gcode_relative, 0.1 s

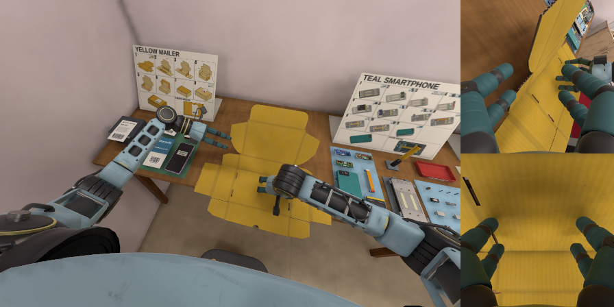R 413 -89 27, 31 -1 -95, 3 100 0, 88, tips 18 -52 131, 19 52 131, -19 51 132, -19 -51 132. L 528 133 118, 11 -88 -46, -60 -43 68, 54, tips 19 35 131, 19 -35 131, -19 -35 131, -19 35 131. Base. Head 12 55. Camera 133 24 628, 55 11 -82, 21 -98 0

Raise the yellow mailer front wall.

T1 G91 G1 X4.7 Y0.0 Z-0.3 A0.2 B3.3 C0.0 S90.5
T2 G91 G1 X-22.7 Y3.9 Z-5.2 A3.1 B-2.0 C-1.1 S53.9
